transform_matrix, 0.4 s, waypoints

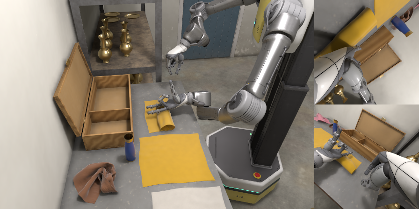R 514 134 133, -2 19 -98, 85 53 9, 7, tips 16 34 134, 16 68 135, 7 47 80, -11 44 71. L 551 358 133, 72 22 66, -61 -25 75, 104, tips 6 31 124, 29 -155 105, 6 -38 78, -19 -157 105. Base. Camera 365 1200 742, 18 -77 -61, -98 -22 0
right matrix: -0.533 0.846 -0.021 0.514 0.828 0.527 0.193 0.134 0.174 0.085 -0.981 0.133; gripper: 0.007; thumb: 0.016 0.034 0.134; index: 0.016 0.068 0.135; middle: 0.007 0.047 0.080; ring: -0.011 0.044 0.071
left matrix: -0.330 -0.608 0.722 0.551 0.943 -0.255 0.216 0.358 0.053 0.752 0.657 0.133; gripper: 0.104; thumb: 0.006 0.031 0.124; index: 0.029 -0.155 0.105; middle: 0.006 -0.038 0.078; ring: -0.019 -0.157 0.105
base: 0.000 0.000 0.000

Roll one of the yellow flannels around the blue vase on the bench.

right matrix: -0.533 0.846 -0.021 0.514 0.828 0.527 0.193 0.134 0.174 0.086 -0.981 0.133; thumb: 0.015 0.034 0.134; ring: -0.011 0.044 0.072
left matrix: -0.329 -0.608 0.723 0.567 0.943 -0.253 0.217 0.364 0.051 0.753 0.656 0.132; thumb: 0.006 0.032 0.123; index: 0.029 -0.155 0.104; ring: -0.020 -0.157 0.105
